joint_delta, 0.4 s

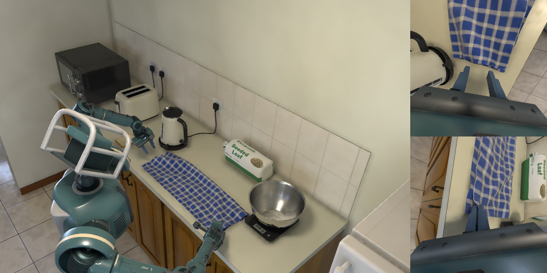R joints 69 8 -99 71 94 -24 -107, 497 158 28, 16 76 -64, 29 58 76, 2. L joints 57 126 -94 99 107 -37 -87, 174 681 105, 29 18 -94, -76 -55 -34, 40. Torso joints 495. Camera 351 -957 1321, 6 82 -57, 100 -6 2

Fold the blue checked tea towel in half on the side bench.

R501501499502499500502498 L451360560360515348516500
